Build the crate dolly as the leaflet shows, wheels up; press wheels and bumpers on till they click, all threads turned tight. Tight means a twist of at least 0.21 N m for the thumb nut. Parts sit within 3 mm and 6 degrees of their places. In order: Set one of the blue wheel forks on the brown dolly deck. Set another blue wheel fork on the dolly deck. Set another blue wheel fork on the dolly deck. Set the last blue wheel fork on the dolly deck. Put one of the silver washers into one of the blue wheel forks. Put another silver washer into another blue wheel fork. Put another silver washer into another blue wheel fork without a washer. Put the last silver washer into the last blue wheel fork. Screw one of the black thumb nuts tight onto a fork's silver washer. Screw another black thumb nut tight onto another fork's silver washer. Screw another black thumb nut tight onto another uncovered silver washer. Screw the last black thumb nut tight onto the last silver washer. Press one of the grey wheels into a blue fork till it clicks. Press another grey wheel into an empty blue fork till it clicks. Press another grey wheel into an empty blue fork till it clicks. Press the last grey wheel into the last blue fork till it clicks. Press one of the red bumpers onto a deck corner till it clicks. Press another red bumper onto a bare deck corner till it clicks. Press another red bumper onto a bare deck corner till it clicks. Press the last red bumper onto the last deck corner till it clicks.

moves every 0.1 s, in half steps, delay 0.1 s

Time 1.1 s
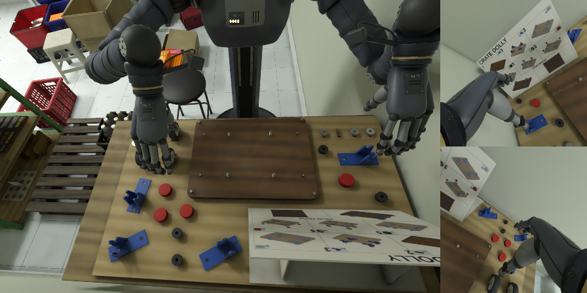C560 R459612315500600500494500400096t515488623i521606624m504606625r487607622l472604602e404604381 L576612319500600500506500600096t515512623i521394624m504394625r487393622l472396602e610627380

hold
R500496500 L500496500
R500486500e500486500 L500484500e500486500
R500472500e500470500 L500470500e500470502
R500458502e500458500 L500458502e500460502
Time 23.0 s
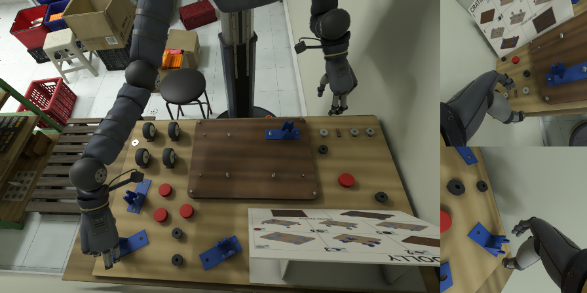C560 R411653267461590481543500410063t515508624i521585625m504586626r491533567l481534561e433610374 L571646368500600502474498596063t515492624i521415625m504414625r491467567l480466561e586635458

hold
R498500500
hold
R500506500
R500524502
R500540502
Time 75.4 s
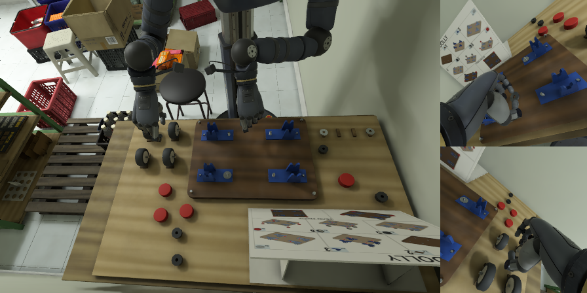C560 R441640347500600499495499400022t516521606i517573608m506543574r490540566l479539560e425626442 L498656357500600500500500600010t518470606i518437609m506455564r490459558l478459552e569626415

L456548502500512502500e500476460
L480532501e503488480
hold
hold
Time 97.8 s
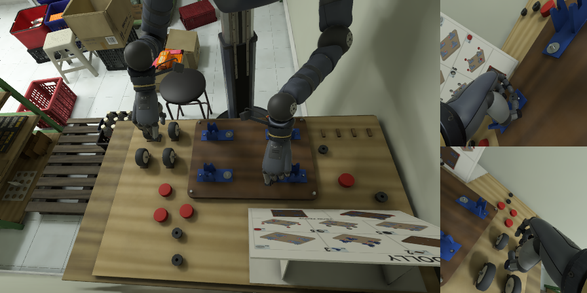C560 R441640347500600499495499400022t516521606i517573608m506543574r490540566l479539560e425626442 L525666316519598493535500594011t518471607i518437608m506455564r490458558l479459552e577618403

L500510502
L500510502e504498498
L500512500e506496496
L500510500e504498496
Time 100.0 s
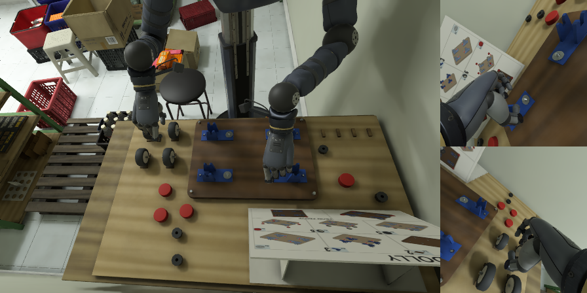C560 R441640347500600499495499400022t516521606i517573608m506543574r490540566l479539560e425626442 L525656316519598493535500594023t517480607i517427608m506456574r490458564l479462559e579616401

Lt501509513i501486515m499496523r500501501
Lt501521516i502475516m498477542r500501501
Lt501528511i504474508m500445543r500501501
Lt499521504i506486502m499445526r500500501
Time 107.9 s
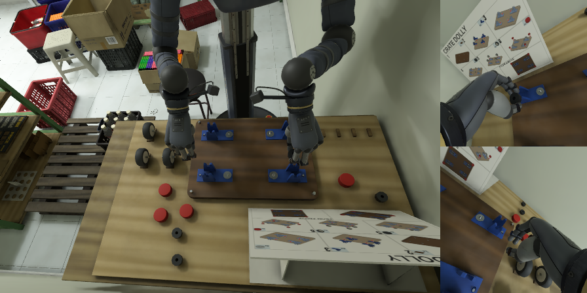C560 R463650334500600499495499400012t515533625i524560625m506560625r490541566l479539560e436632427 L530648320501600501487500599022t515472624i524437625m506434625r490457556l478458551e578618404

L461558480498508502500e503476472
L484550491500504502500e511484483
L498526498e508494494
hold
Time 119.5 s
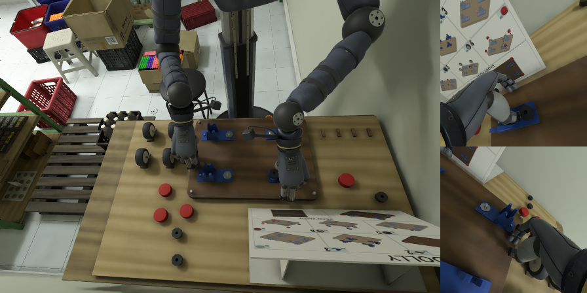C560 R463665333500600499495499400012t514533624i524560625m506560625r490541566l479539560e438632432 L529663305500600500491500600048t508486624i524423626m506423625r490460566l478461559e582597386

L464502492t507494500
L460502506t509497501
L469506519t508502501
Rt505500500 L483506529t506506501
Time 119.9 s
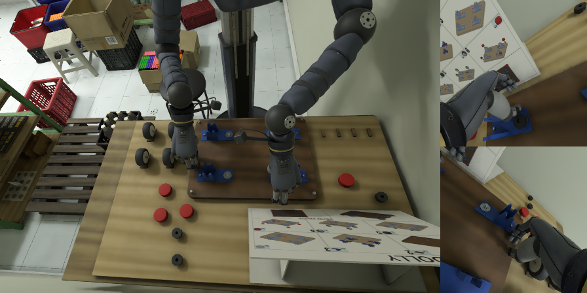C560 R463665333500600499495499400012t515533625i524560625m506560625r490541566l479539560e438632432 L522663306500600500491500600037t516475623i524423626m506423625r490460566l478461559e577597385

L503506530t503509501
L519504523t500508501e536504506
L525506517t496508501
Rt503501501 L518504505t494506500
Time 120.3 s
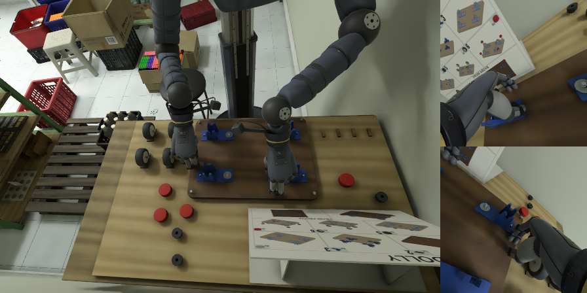C560 R462665333501600499495499400012t515533624i524560625m506561625r490541566l479539560e438633432 L524663312499600499491501600046t523484625i524423626m506423625r490460566l478461559e584599387

Lt491503500
L506504496t492500500
Lt494498500
Lt495496499
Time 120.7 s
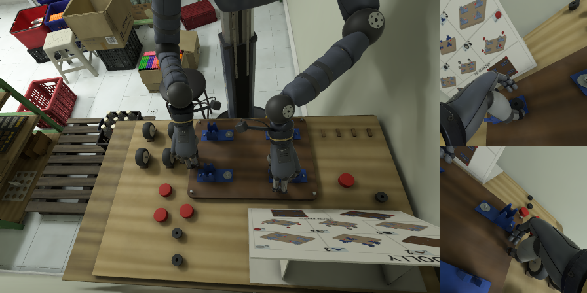C560 R463665334500600499495499400012t515534625i524560625m506561625r490541566l479539560e437632432 L525663313500600500490500600052t515489625i524423626m506423625r490460566l478461559e585599387

L500502502t496495499
L498502510t497494499
Rt503500500 L499502514t498495500
L497502514t501497500
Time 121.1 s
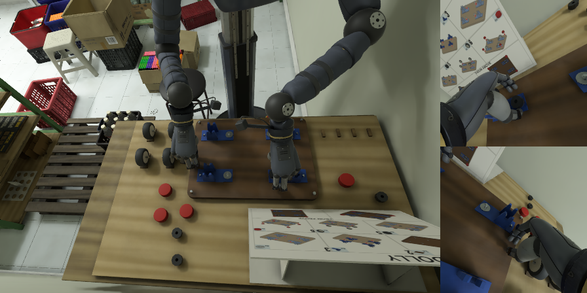C560 R463665334500600499495499400012t515533625i524560625m506561625r490541566l479539560e438632432 L525663315500600499490501600046t512484624i524423626m506423625r490460566l478461559e586600388

Lt503500500
hold
hold
Rt504500501 Lt501495500i500505500m500505500
Lt501495500
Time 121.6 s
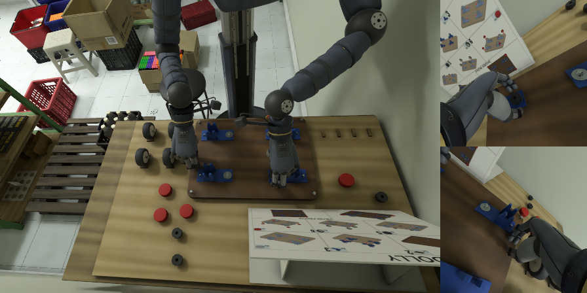C560 R463665334500600499495499400012t515533624i524560625m506561625r490541566l479539560e438632432 L525663317500600500491500600046t514483624i524423626m506423625r490460566l478461559e587600389

Li500506500m500505500
Lt500497500i500506500m500505500
Lt500497500i500506500m500505500
Lt500497500i500506500m500505500
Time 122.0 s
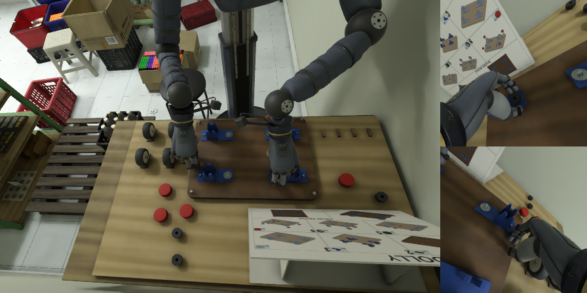C560 R463665334500600499495499400012t515533625i524560625m506561625r490541566l479539560e438632432 L525663316500600500491500600033t515478624i524431626m506430625r490460566l478461559e587600389

Rt504500500 Lt500497500i500506500m500505500
Lt500497500i500506500m500505500
Lt500496500m500505500
Lt500501500i499502499m500501500
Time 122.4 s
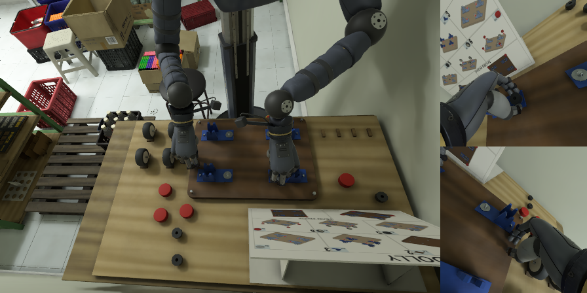C560 R463665333500600499495499400012t515533624i524560625m506561625r490541566l479539560e438632432 L525663316500600499491500600024t515475624i525437626m506436626r490460566l478461559e587600389

Lt501485496i498509497m500506497r500500499l500500499
Lt503471490i497516494m499513494r500500497l501500497
L500504498500510500500t504463484i497520492m499518491
L500504496500542500500r500500497l501499497
L500504496502574500500t503464485i496521492m499518492r500500497e548470494
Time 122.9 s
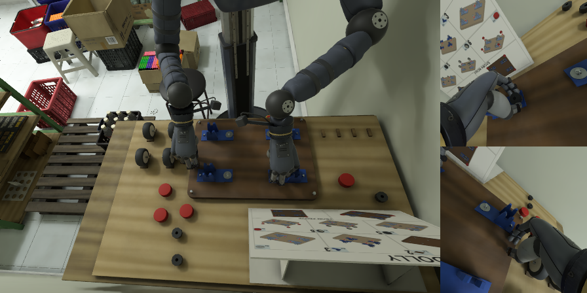C560 R463665334501600499495499400012t515533624i524560625m506561625r490541566l479539560e438632432 L525663316500600499504501600020t517472624i525438625m506437625r490460563l479461556e590599389

L500504496502584500500r500500497l500500498
L500504498500582500500t501465485r500500497l500500498
L500504498500574500500
L500504498502564500500t497465484i497523490r500499497l500499498
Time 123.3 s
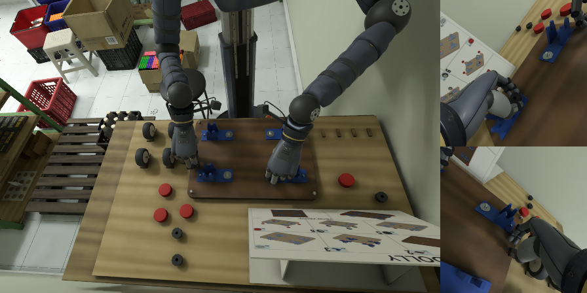C560 R463665333500600499495499400012t515533624i524560625m506560625r490541566l479539560e437632432 L525663316500600500565500576019t521471624i523437626m504439625r490460559l479460554e597591386

L500504496502560500500e491476484
Rt504500501 L498504496500544500500
L500504498500520500500t494465485i497523491m501515493r499499499l500499498
L500504498t492465484m501514493
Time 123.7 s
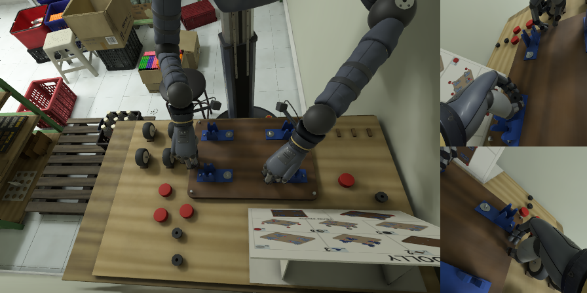C560 R463665333500600499495499400012t515533624i524560625m506560625r490541566l479539560e438633432 L525663316500600499581501558018t523472624i523437626m504440624r490459557l478459552e595588384

hold
Lt493466485i497522491m500513493r500499499
Lt494483495i499511497m500507497
Lt500501500i501500500m500501500r500501500
Rt504500500 Lt500502500i500499500m500499500r500501501
L498504498t500503500i500498500m500497500
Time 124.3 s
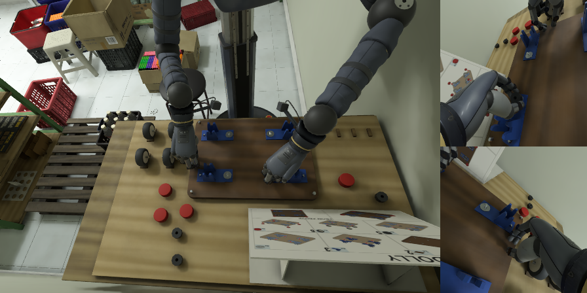C560 R463665333500600499495499400012t515533625i524560625m506560625r490541566l479539560e437633432 L525663316500600499581500558021t523473624i524435626m505439625r490459556l478458551e595588384

Lt499503500i499497500m500496500
Lt497506500i500493499m501492500r500500502l500501502
Lt495503500i500495499m501492500r500501504l501502505
Lt494501500m501495500l500501504
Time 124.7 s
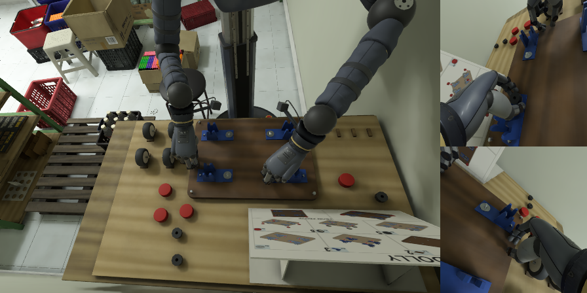C560 R463665333500600499495499400012t515533624i524560625m506561625r490541566l479539560e437633432 L525663317500600500582500558034t521478624i523429625m505430625r490459559l478460553e595589384

Li501500500r500500506l501502503
Lt497499500r500500504l500501504
L500504496500484500500r500499503
L500504496502460500500r500500502l500499503e511514512
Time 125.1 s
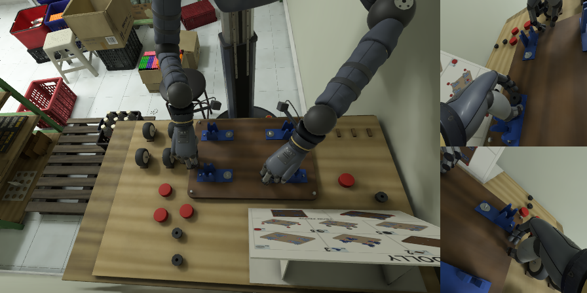C560 R463665333500600499495499400012t515533624i524560625m506561625r490541566l479539560e437633432 L525663317500600500581500559034t516478624i524429625m506429625r490460564l478461557e596588384

L500502496502446500500e507538524
L500504496500436500500l501500501e497546526
L500502494498428500500
L498502494498420500500
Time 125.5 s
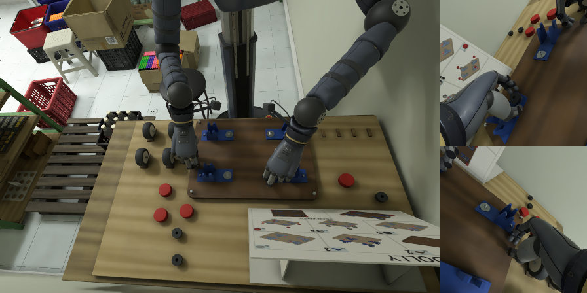C560 R463665333500600499495499400012t515533624i524560625m506561625r490541566l479539560e437632432 L525663317500600500549500587034t516477624i524429625m506429625r490460566l479461560e595597389

L498502494500414500500
Rm500499500 L498502494500420500500
L498502496500454498500
Rt504501501 L498504496500486498500
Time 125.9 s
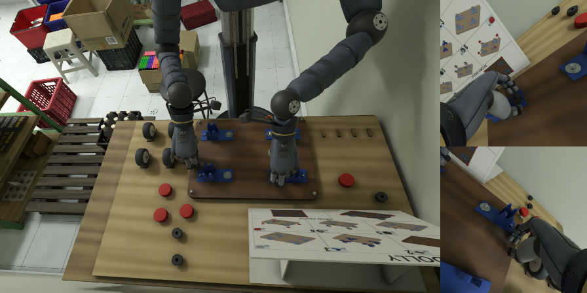C560 R462665333500600499495499400012t515533624i524560625m506560625r490541566l479539560e438632432 L525663317499600499491501600034t516477624i524429625m506429625r490460566l479461560e586603391

Rt504501501
hold
Rm500501500 Lt499496500i500505500m501505500
hold
